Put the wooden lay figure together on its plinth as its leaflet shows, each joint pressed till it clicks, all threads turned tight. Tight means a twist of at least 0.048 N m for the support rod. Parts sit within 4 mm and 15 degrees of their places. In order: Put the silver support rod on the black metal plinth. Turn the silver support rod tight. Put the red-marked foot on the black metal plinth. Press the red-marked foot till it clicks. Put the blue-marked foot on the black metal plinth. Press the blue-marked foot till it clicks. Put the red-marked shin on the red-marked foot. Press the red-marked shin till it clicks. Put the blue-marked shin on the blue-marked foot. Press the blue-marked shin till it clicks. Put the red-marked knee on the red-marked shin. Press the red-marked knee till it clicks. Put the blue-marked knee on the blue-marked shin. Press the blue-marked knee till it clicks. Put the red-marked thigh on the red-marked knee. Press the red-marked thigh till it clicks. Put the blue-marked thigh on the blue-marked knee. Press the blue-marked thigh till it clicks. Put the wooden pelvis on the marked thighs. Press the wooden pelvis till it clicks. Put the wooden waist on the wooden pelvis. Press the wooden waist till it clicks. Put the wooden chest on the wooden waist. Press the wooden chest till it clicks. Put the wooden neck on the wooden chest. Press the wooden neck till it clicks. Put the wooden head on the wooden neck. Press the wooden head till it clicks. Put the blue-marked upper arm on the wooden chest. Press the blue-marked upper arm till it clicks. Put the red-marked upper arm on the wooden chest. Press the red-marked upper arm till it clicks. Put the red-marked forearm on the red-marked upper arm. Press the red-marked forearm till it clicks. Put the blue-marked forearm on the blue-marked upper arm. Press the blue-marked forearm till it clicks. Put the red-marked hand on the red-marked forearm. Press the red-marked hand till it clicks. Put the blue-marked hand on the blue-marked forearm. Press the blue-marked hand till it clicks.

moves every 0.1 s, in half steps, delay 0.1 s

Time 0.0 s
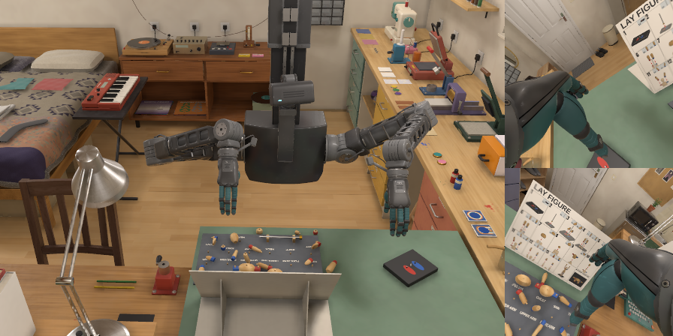C531 R481717558500600500497500400096t515488623i521606624m504606625r487607622e411709625 L606729545500600501503499600096t515512623i521394624m504394625r487393622e654686648

hold
R500498500 L500498500
R500492500e500492500 L500492500e500492500
R500482500e500482500 L500482500e500482500
R500474500e500472500 L500472500e500472500
R500466500e500466500 L500466500e500464500
R500458500e500458500 L500458500e500458500
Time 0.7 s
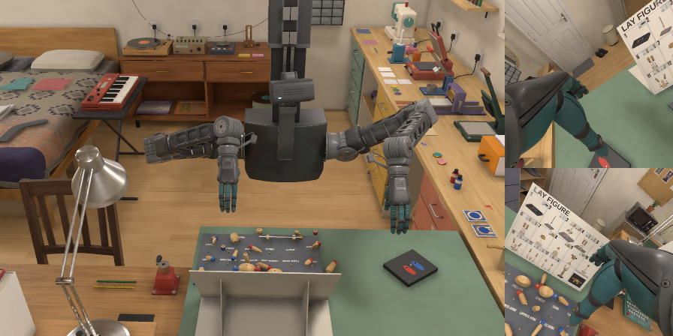C531 R481713558500600500497500400096t515488623i521606624m504606625r487607622e411704625 L606724545500600501503499600096t515512623i521394624m504394625r487393622e654681648

R500450500e503452499 L500450500e500454500
R500444500e503450499 L500444500e498452499
R500446500e503450499 L500446500e497452501
R500452500e503454499 L500452500e498454499
R500456500e500456500 L500456500e500456500
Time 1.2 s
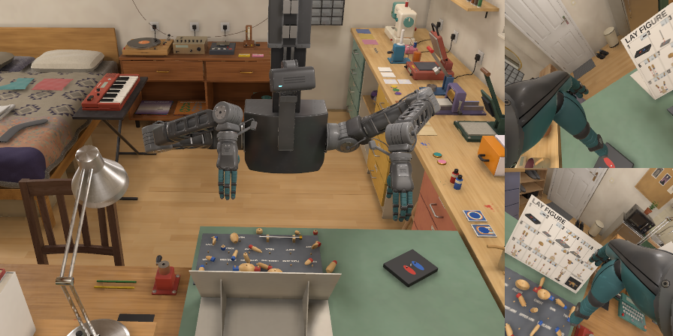C531 R481700558500600500497500400096t515488623i521606624m504606625r487607622e412692625 L606712545500600501503499600096t515512623i521394624m504394625r487393622e653669648

R500456500e500456500 L500456500e500456500
R500458500e500456500 L500458500e500456500
R500456500e500456500 L500456500e500456500
R500458500e500456500 L500458500e500456500
R500454500e500456500 L500456500e500456500
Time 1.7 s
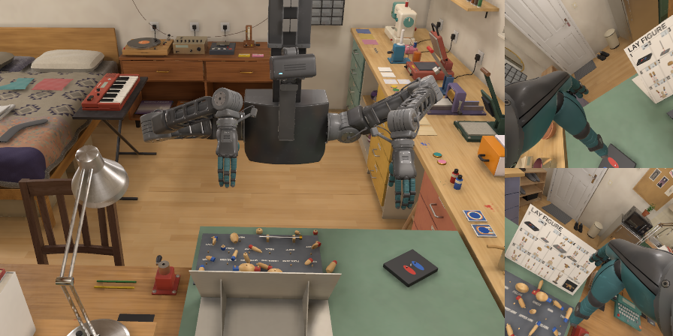C531 R481689558500600500497500400096t515488623i521606624m504606625r487607622e412681625 L606700545500600501503499600096t515512623i521394624m504394625r487393622e653658648

R500458500e500456500 L500458500e500456500
R500458500e500456500 L500456500e501456498
R500456500e500456500 L500456500e501456498
R500456500e500456500 L500456500e500456500
R500454500e500456500 L500454500e500456500
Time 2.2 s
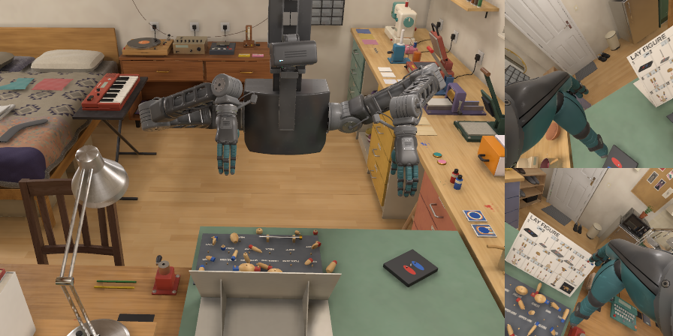C531 R481678558500600500497500400096t515488623i521606624m504606625r487607622e412670624 L606689545500600501503499600096t515512623i521394624m504394625r487393622e653647648

R500456500e500456500 L500456500e500456500
R500454500e500454500 L500454500e500454500
R500454500e500454500 L500456500e500454500
R500454500e500454500 L500452500e500454500
R500456500e500456500 L500456500e500454500
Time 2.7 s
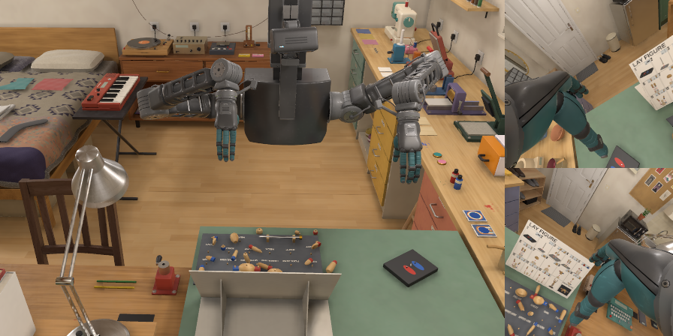C531 R481666558500600500497500400096t515488623i521606624m504606625r487607622e412658624 L606678545500600501503499600096t515512623i521394624m504394625r487393622e653635648

R500458500e500456500 L500456500e500454500
R500456500e500454500 L500456500e500454500
R500452500e500452500 L500452500e500454500
R500452500e500452500 L500452500e500454500
R500454500e500454500 L500454500e500454500
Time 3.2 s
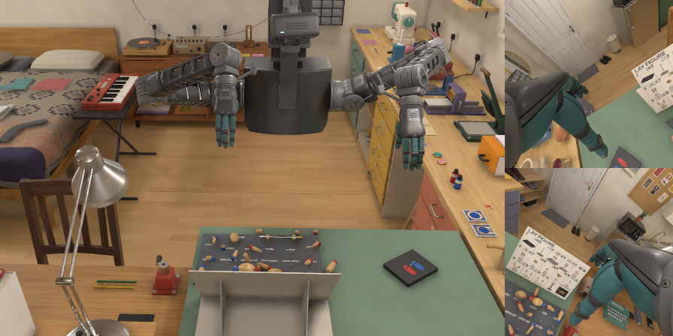C531 R481655558500600500497500400096t515488623i521606624m504606625r487607622e412646625 L606666545500600501503499600096t515512623i521394624m504394625r487393622e653623648

R500456500e500456500 L500456500e500456500
R500458500e500458500 L500460500e500458500
R500464500e497462501 L500466500e501460498
R500474500e497466501 L500474500e503464499
R500484500e497478501 L500484500e503476499
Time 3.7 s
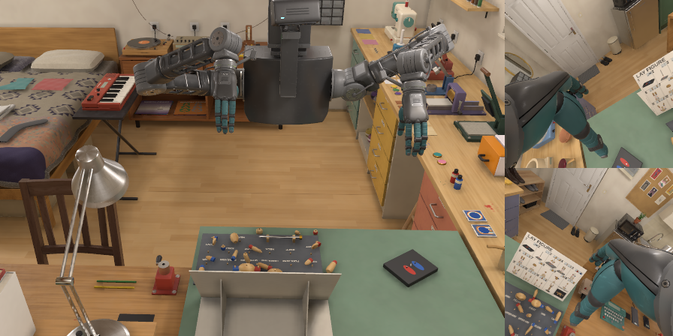C531 R481644558500600500497500400096t515488623i521606624m504606625r487607622e411636625 L606656545500600501503499600096t515512623i521394624m504394625r487393622e654613648

L500492500
R500498500
L500498500
hold
hold
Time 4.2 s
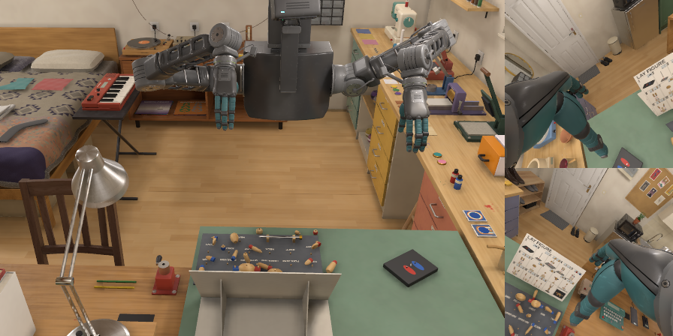C531 R481643558500600500497500400096t515488623i521606624m504606625r487607622e411635625 L606655545500600501503499600096t515512623i521394624m504394625r487393622e654612648

R487492502
R472482505
R445474509
R423472513
R403476516
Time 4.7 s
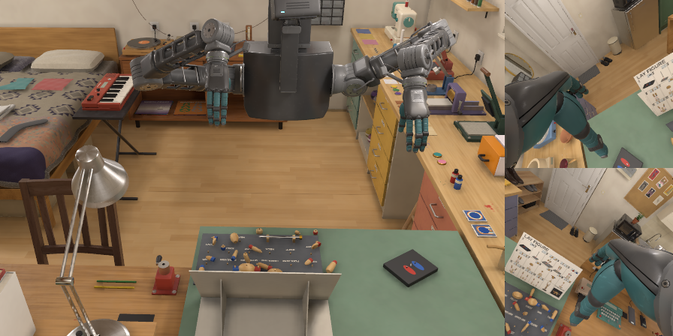C531 R471639560500600500497500400096t515488623i521606624m504606625r487607622e407636629 L606655545500600501503499600096t515512623i521394624m504394625r487393622e654612648

R395484518
R392490519
R392496519
R393500517
R395506518
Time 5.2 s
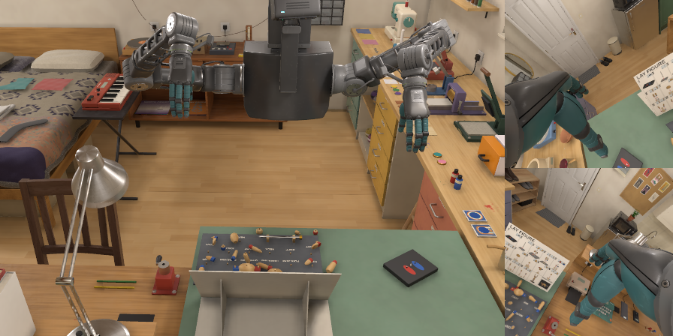C531 R444636565500600500497500400096t515488623i521606624m504606625r487607622e396642644 L606655545500600501503499600096t515512623i521394624m504394625r487393622e654612648

R399510518
R405512517
R417518514
R433524511
R455522508
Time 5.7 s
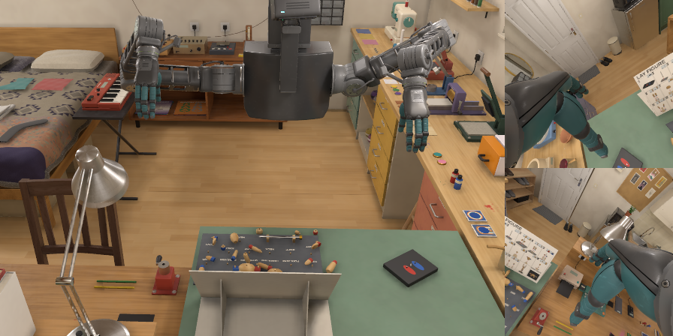C531 R422640569500600500497500400096t515488623i521606624m504606625r487607622e391648656 L606655545500600501503499600096t515512623i521394624m504394625r487393622e654612648

R476516503
R490510501
R497504501
hold
hold
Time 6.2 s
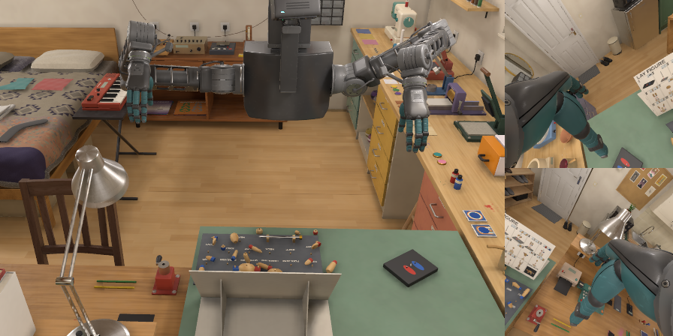C531 R419643569500600500497500400096t515488623i521606624m504606625r487607622e390649659 L606655545500600501503499600096t515512623i521394624m504394625r487393622e654612648

hold
L504490502496504503500
L511478506493508508500
L521466516488516514500
L532460524485522519500
L542462536483528523500
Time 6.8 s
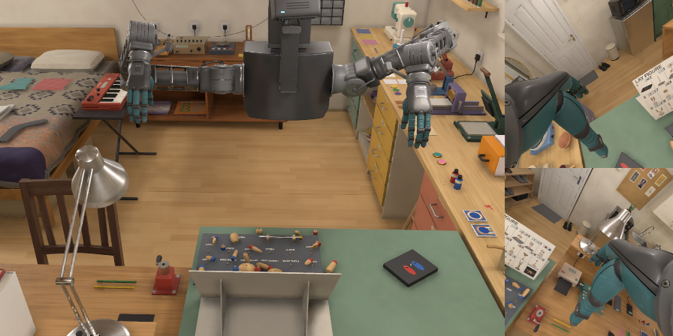C531 R419643569500600500497500400096t515488623i521606624m504606625r487607622e390649659 L608650547493600495511506599096t515512623i521394624m504394625r487393622e661619653

L549472545484530525500
L550492554487530525500
L552512560490530527500
L550536563493532526500
L547556564496534525500
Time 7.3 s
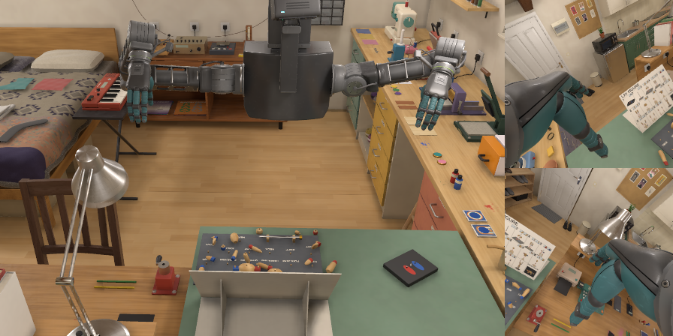C531 R419643569500600500497500400096t515488623i521606624m504606625r487607622e390649659 L619646559469594488532523592096t515512623i521394624m504394625r487393622e673650664

L539578562500534521500
L529594556504532518500
L516608545509528514500e488598523
L506614535513524509500e488570523
L497616523517518502500e490542518
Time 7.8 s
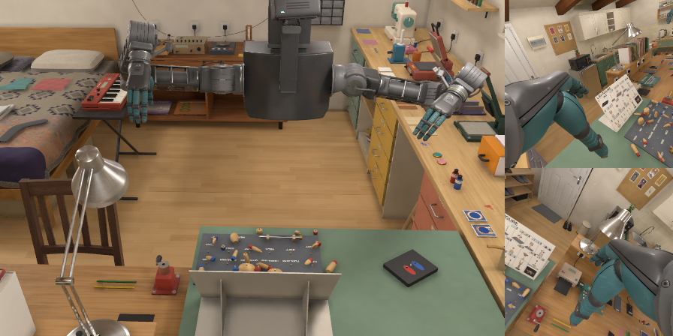C531 R419643569500600500497500400096t515488623i521606624m504606625r487607622e390650658 L626668574452588499551529581096t515512623i521394624m504394625r487393622e672679670

L486618513518514496500e493524512
L478614504520510488500e500500504
L472606496520506484500e506478497
L471592491518502483500
L472576489518498483500
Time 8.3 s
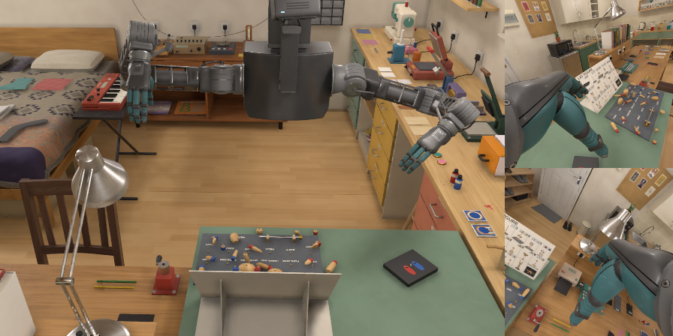C531 R419643569500600500497500400096t515488623i521606624m504606625r487607622e390649658 L622696576458589518560512579096t515512623i521394624m504394625r487393622e672678670

L480554491514498487500
L488532493507498490500
L495516497
hold
hold
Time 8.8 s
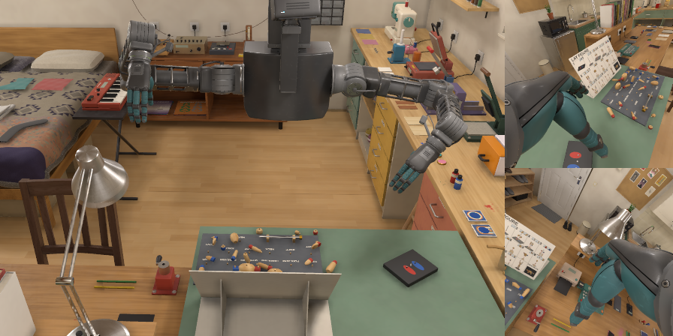C531 R419643569500600500497500400096t515488623i521606624m504606625r487607622e390649658 L618706575466591525560500580096t515512623i521394624m504394625r487393622e673672667

hold
hold
Li501500500r500508501
Li502500500m501500500r500538496
Lm502500500r502563471
Li502500500r502555450
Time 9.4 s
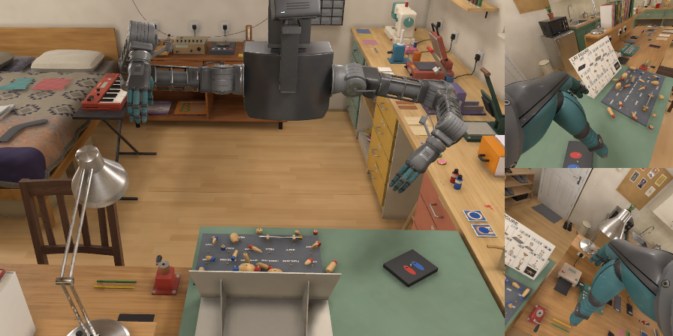C531 R419643569500600500497500400096t515488623i521606624m504606625r487607622e390649658 L618706575466591525560500580096t515512623i522395624m504394625r487417621e673672667

Lr503530453
Lr501506471
hold
Lr500499495
Lt500489501i500515501m500512500
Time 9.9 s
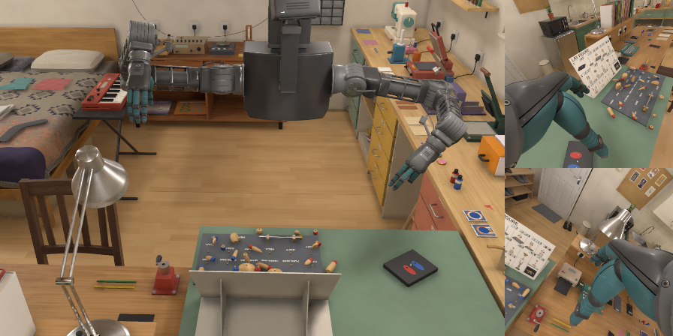C531 R419643569500600500497500400096t515488623i521606624m504606625r487607622e390649658 L618706575466591525560501580096t515512623i524395624m506394625r490460567e673672667

Lt500488501
Lt500487501i500513500m500512500
Lt500488500i500510500m500512500
Lt500487500i500512500m500512500
Lt500488500i500512500m500512500
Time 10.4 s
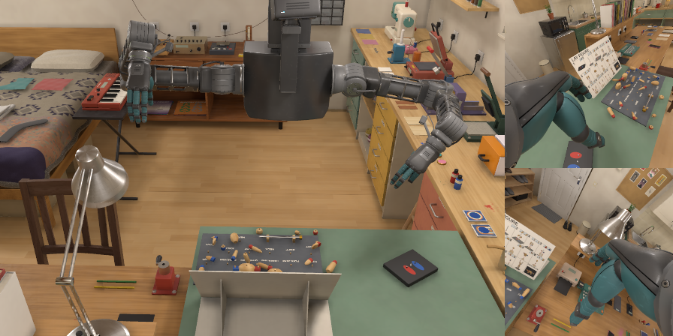C531 R419643569500600500497500400096t515488623i521606624m504606625r487607622e390649658 L618706575466591525560501580068t515496624i524414626m506411625r490460566e673672667

Lt500489500i500511500m500512500
Lt500489500i500512500m500512500
Lt500490500i500511500m500512500
Lt500491500i500506500m500505500
Lt500497500i500503500m500505500
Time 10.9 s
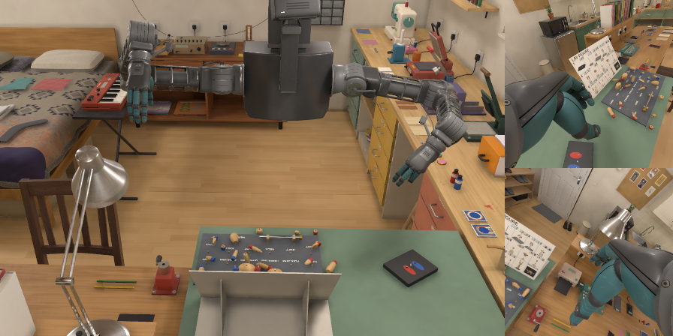C531 R419643569500600500497500400096t515488623i521606624m504606625r487607622e390649658 L618706575466591525560501580033t515479624i524432626m506429625r490460566e673672667

Lt500497500m500503500
Li500502499m500502499
Lt501489497i499506498m500505498r500500498
Lt500496499i500502499m500502499r500500499
L501496498t501490498i499504500m500505499r500500498
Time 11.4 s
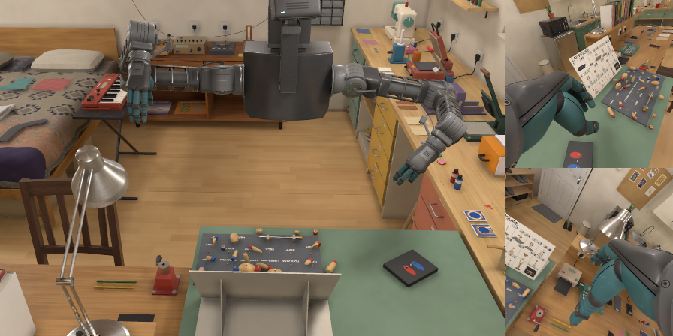C531 R419643569500600500497500400096t515488623i521606624m504606625r487607622e390649658 L618706575466591525560500580020t515471623i523437624m506434624r490460565e673672667

Lt501488497i499505499m500506498r500500497
L501496498t500501501i500498501m500499501r500500501
Lt499508502i501495501m501496502
Lr500500503
hold
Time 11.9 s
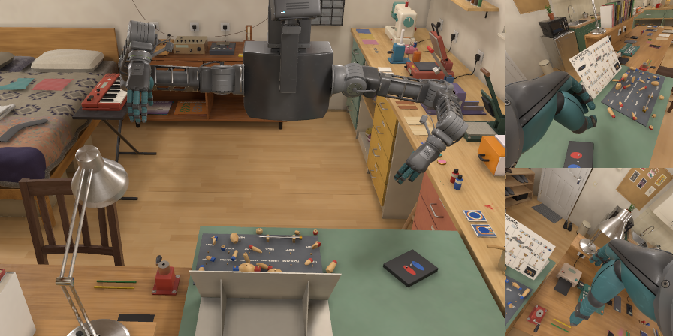C531 R419643569500600500497500400096t515488623i521606624m504606625r487607622e390649658 L618706575466591525560500580019t515469624i523435625m506435625r490460565e673671667

Lm500499500 B500500499
B498500492
B495500479
B491500464
B488500449
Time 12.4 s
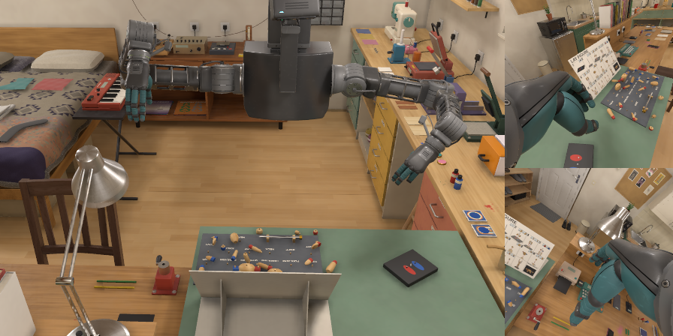C531 R415643574500600500494500400096t515488623i521606624m504606625r487607622e389649668 L614706573467591526563501578024t515473624i524434625m507433625r490460566e672671662

B485499438
B482498429
B481498424
B481497422
B482496424
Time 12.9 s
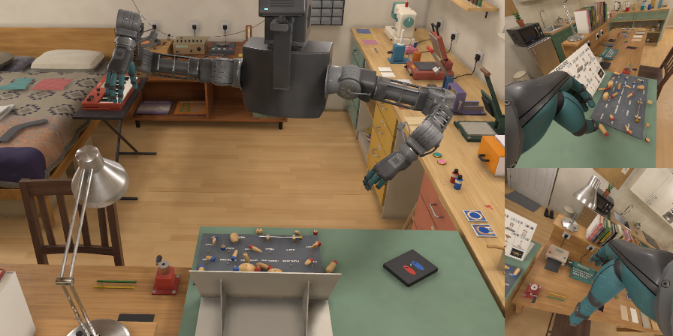C531 R392643613500600500471500404096t515488623i521606624m504606625r487607622e389650712 L586706565474591534579500561024t515473624i524434625m507433625r490460566e662671636

L500500500500500500500 B484495429
B486495437
B489495449
L500500500 B492496463
B495498479
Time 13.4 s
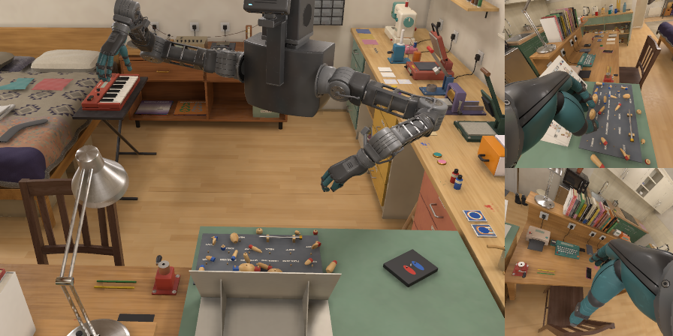C531 R378643653500600500450500413096t515488623i521606624m504606625r487607622e395650748 L556706564482591539591500542024t515473624i524434625m507433625r490460566e647670618

L500500500
hold
hold
hold
hold
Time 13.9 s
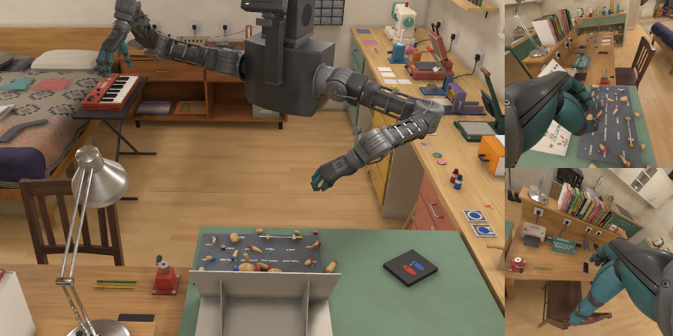C531 R377643658500600500448500414096t515488623i521606624m504606625r487607622e396649750 L553706564483591539592500540024t515473624i524434625m507433625r490460566e646671617

L493504505498496499500
L483510514496488498500
L474526527493478496500
L468540537489470494500
L467554544488466493500
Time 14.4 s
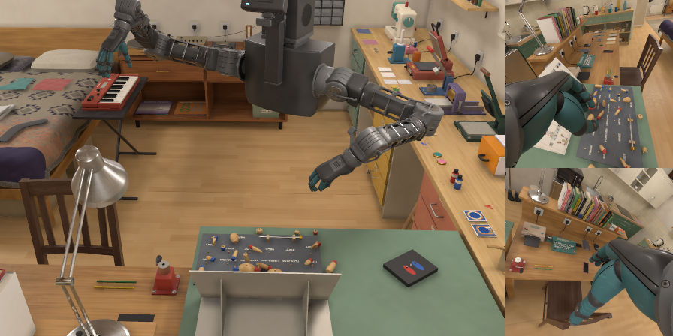C531 R377643658500600500448500414096t515488623i521606624m504606625r487607622e396649750 L549709568481592534587500549024t515473624i524434625m507433625r490460566e647678622

L469560545489464492500
L472566544489462492500
L471568541490462490500
L471568541490462490500
L470568538490462490500
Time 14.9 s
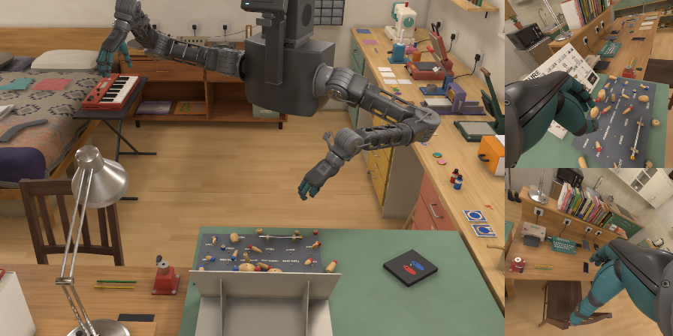C531 R377643658500600500448500414096t515488623i521606624m504606625r487607622e396649750 L542725579480596519567499574024t515473624i524434625m507433625r490460566e649683627

L473568538491462488500e484512475
L477568533491464488500e470564493
L477568533492464489500e453612515
L474574536493462487500
L473574533494462485500
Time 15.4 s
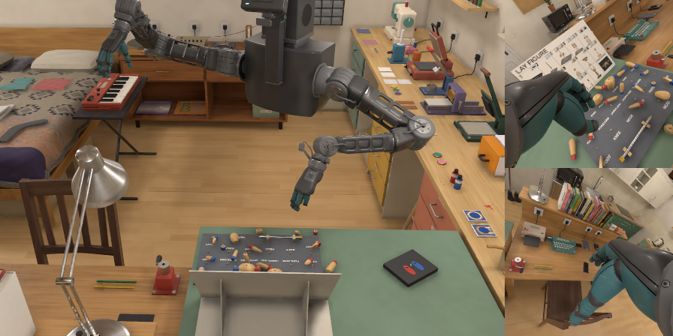C531 R377643658500600500448500414096t515488623i521606624m504606625r487607622e396650750 L536743588486599507540500592024t515473624i524434625m507433625r490460566e640701628

L473574533494462485500
L476578532497464485500
L477580531499466486500
L479584527499474490500
L481588526498482492500e456540531
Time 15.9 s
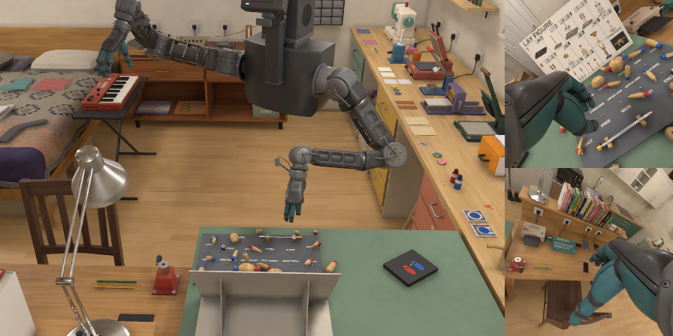C531 R377643658500600500448500414096t515488623i521606624m504606625r487607622e396649750 L529762595497600501510499600024t515473624i524434625m507433625r490460566e622724637

L486586522498490495500e472526523
L489576517
L495558509
L497538505
L498518499
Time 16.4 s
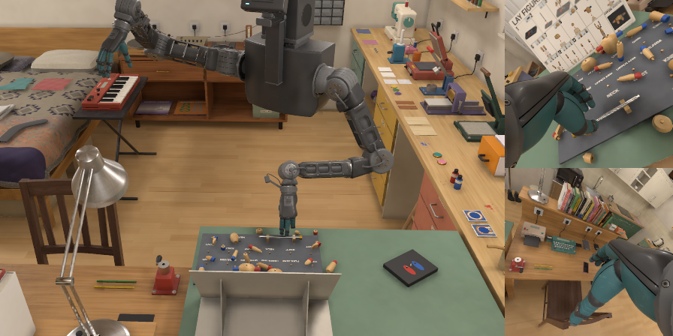C531 R377643658500600500448500414096t515488623i521606624m504606625r487607622e396650750 L527781600500600500503500600024t515473624i524434625m507433625r490460566e617728642

hold
hold
hold
L500502500
L502506501
L502510501500502500500
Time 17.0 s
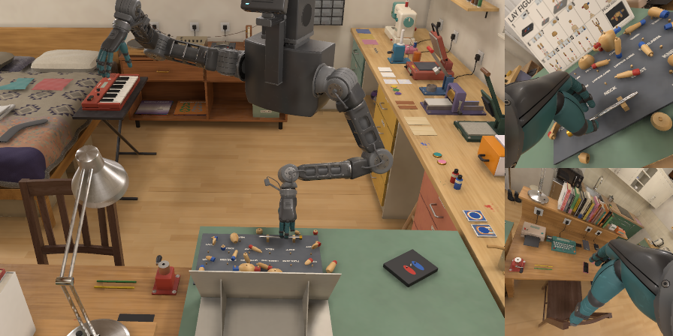C531 R377643658500600500448500414096t515488623i521606624m504606625r487607622e396650750 L526783600500600500504500600024t515473624i524434625m507433625r490460566e617729642

L503512499
L503512499501502503500
L503514499
L503514499
L501510498
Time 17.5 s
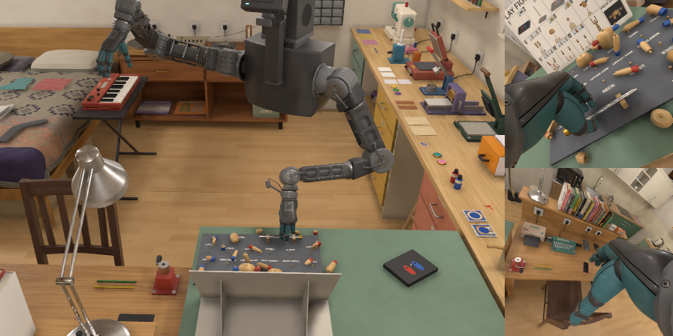C531 R377643658500600500448500414096t515488623i521606624m504606625r487607622e396650750 L527786600499600500505500600024t515473624i524434625m507433625r490460566e618728642

hold
hold
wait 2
Lt500496500i500503500m500504500
Lt500495500i500505500m500505500
Lt500495500i500505500m500505500
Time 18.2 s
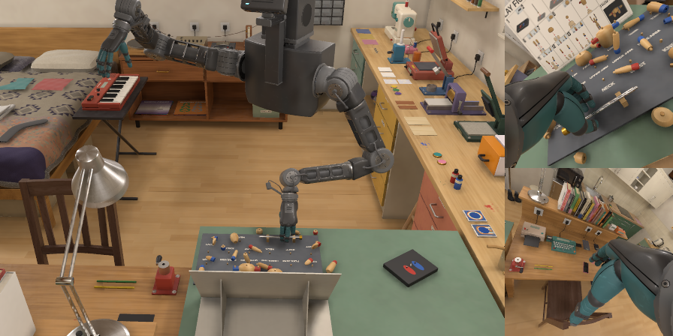C531 R377643658500600500448500414096t515488623i521606624m504606625r487607622e396650750 L527787599499600500505500600019t515470624i524436625m507436625r490460566e618728643

Lt500496500i500505500m500505500
Lt500496500i500505500m500505500
Lt500496500i500505500m500505500
Lt500496500i500505500m500505500
Lt500496500i500506500m500505500
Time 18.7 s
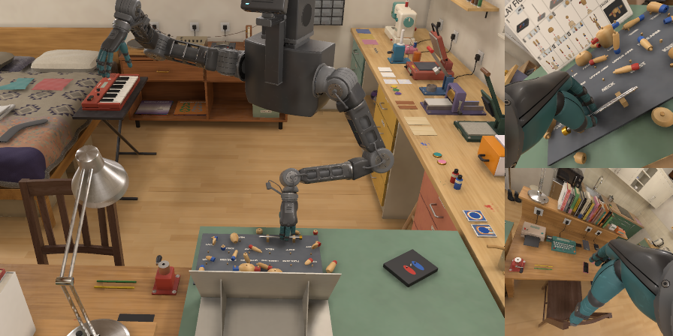C531 R377643658500600500448500414096t515488623i521606624m504606625r487607622e396650750 L527786599499600500505500600006t515464624i524443626m507443626r490460566e618728643

Lt500499500i500501500m500501500
Lt500494498i499503498m499502498r500500499
Lt501488496i498505498m499505497r500500497
Lt502484494i498507497m499507496
Lr500500497
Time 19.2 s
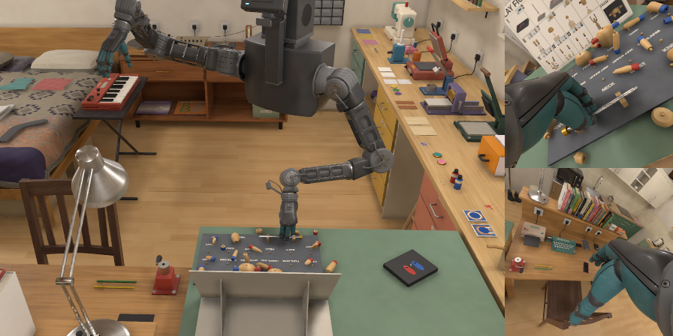C531 R377643658500600500448500414096t515488623i521606624m504606625r487607622e396650750 L527786599499600500505500600003t515463624i524445626m506445625r490460564e618728643

L500496500i498509497m500508497r500500497
L500492500t501486495
L500478500r500500497
L500466500r500499497
L501460498
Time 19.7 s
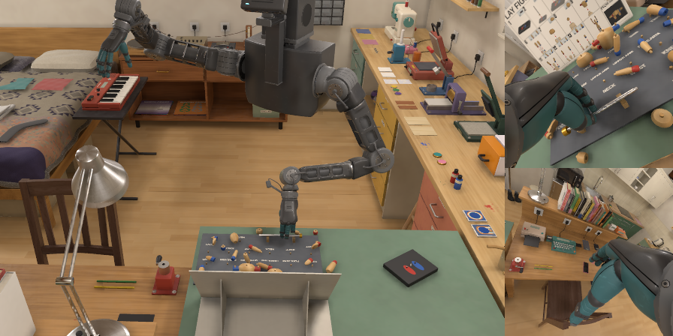C531 R377643658500600500448500414096t515488623i521606624m504606625r487607622e396650750 L527783600499600500505500600002t515462624i523445626m507445625r490459559e619728642

L500466500t501485495i499508497r500499497e504494488
L500478500
hold
Lr500499499
hold
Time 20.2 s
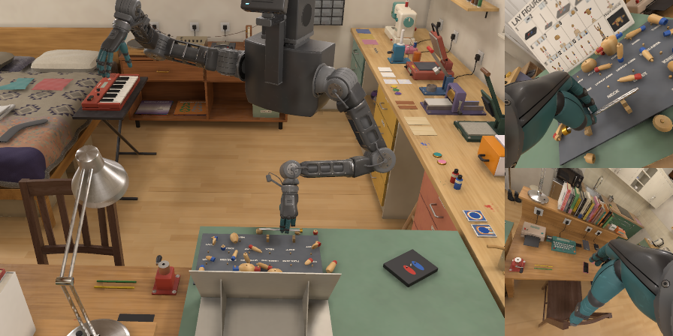C531 R377643658500600500448500414096t515488623i521606624m504606625r487607622e396649750 L527778599499600500505500600002t515463624i524446626m507445626r490458556e619727641

hold
hold
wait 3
L513490493499500506500
L529482484500498513500
L558476468501496523500
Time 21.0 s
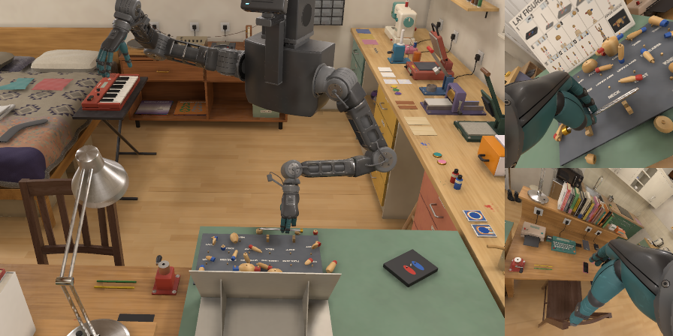C531 R377643658500600500448500414096t515488623i521606624m504606625r487607622e396649750 L530776598495600500504500600002t515463624i524446626m507445626r490457556e623724641

L578474456503494533500
L597474448501492537500
L597478448500492538500e605362486
L587484452499492536500e580360478
L578486456498494533500e557380487
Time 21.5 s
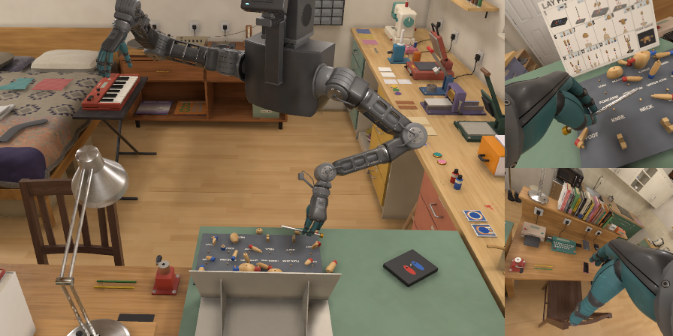C531 R377643658500600500448500414096t515488623i521606624m504606625r487607622e396650750 L550771586465594500498500600002t515463624i524446626m507445626r490457556e648695638

L574490460499494531500e543420526
L585494460500494534500e535458569
L598494453498492538500e528480590
L606494451497490539500
L605494452497490539500
